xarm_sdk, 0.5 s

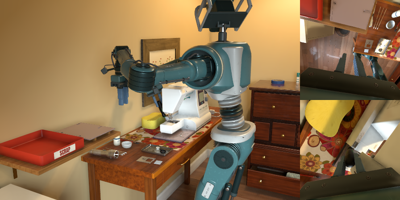R 514 -293 943, -30 -17 -94, -63 -70 33, 25. L 357 329 1098, 0 0 -100, -1 -100 0, 23. Base. Camera -393 1389 1382, 49 -85 -21, -87 -50 -2
right.set_servo_cartesian([514.2, -293.0, 943.1, 160.8, 6.1, -43.9])
right.set_gripper_position(195)
left.set_servo_cartesian([356.6, 328.6, 1098.1, -179.9, -0.2, -0.4])
left.set_gripper_position(180)
base.move(0.0, 0.0, 0.0)

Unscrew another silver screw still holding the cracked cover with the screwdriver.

right.set_servo_cartesian([514.4, -292.0, 941.1, 174.6, 18.8, 12.5])
right.set_gripper_position(2)
left.set_servo_cartesian([356.6, 328.3, 1098.0, -179.9, -0.1, -0.4])
base.move(-0.1, 0.0, 0.0)
